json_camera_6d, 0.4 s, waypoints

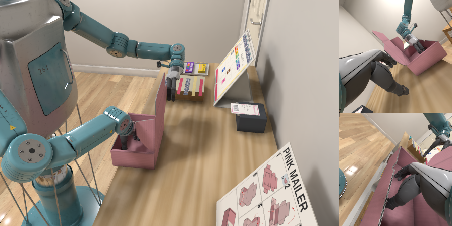R -146 122 1026, 1 82 57, 31 -54 78, 80, tips 15 -1 124, 21 95 125, 4 93 125. L 8 -66 1134, -4 99 11, 6 -10 99, 80, tips 15 1 124, 21 -94 125, 4 -95 125. Base. Camera 1489, 1 -83 -56
{"right": {"position": [-0.146, 0.122, 1.026], "rotation": [-0.949, -0.173, 0.262, 0.314, -0.540, 0.781], "gripper": 0.080, "thumb": [0.015, -0.001, 0.124], "index": [0.021, 0.095, 0.125], "middle": [0.004, 0.093, 0.125]}, "left": {"position": [0.008, -0.066, 1.134], "rotation": [-0.997, -0.048, 0.059, 0.064, -0.103, 0.993], "gripper": 0.080, "thumb": [0.015, 0.001, 0.124], "index": [0.021, -0.094, 0.125], "middle": [0.004, -0.095, 0.125]}, "base": [0.000, 0.000, 0.000]}

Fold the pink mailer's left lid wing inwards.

{"right": {"position": [-0.147, 0.129, 1.030], "rotation": [-0.949, -0.179, 0.261, 0.316, -0.528, 0.788], "gripper": 0.081, "thumb": [0.017, 0.002, 0.125], "index": [0.021, 0.095, 0.125], "middle": [0.003, 0.101, 0.126]}, "left": {"position": [-0.053, -0.054, 1.115], "rotation": [-0.998, -0.042, 0.057, 0.060, -0.098, 0.993], "gripper": 0.080, "thumb": [0.015, 0.001, 0.124], "index": [0.021, -0.094, 0.126], "middle": [0.004, -0.094, 0.125]}, "base": [0.000, 0.000, 0.000]}
